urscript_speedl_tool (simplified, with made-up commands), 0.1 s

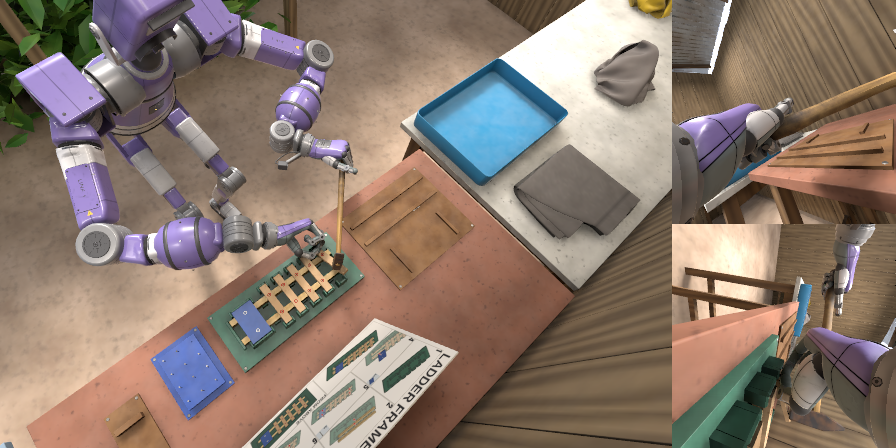R 34 926 354, 76 46 -47, 53 -1 85, 0, tips 17 40 105, 19 51 106, 7 45 65, -10 43 57. L 118 910 580, 68 66 -32, -69 72 2, 0, tips 64 -96 78, 22 -37 61, 5 -41 52, -12 -41 48. Base. Camera 1770, 7 90 42, 100 -8 0

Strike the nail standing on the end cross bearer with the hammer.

right: speedl(in_tool([0.000, 0.000, 0.000, 0.00, 0.00, 0.00]), a=5)
right: rq_move(255)
right: set_thumb([0.000, 0.000, 0.000])
right: set_index([0.000, 0.000, 0.000])
right: set_middle([0.000, 0.000, 0.000])
right: set_ring([0.000, 0.000, 0.000])
left: speedl(in_tool([0.082, -0.329, -0.300, 0.22, 0.94, -0.96]), a=5)
left: rq_move(255)
left: set_thumb([0.000, 0.000, 0.000])
left: set_index([0.000, 0.000, 0.000])
left: set_middle([0.000, 0.000, 0.000])
left: set_ring([0.000, 0.000, 0.000])
set_base([0.000, 0.000, 0.00])
